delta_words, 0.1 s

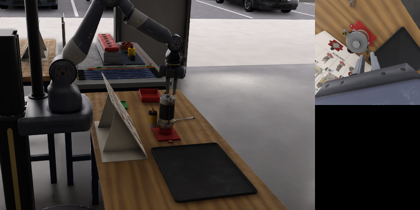R 85 545 1566, -1 100 0, 96 1 -29, 20. Base. Camera 783, 2 36 93, 100 -4 0

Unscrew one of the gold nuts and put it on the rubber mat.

R left 1 down 21 near 1 ccw 1 B500500500
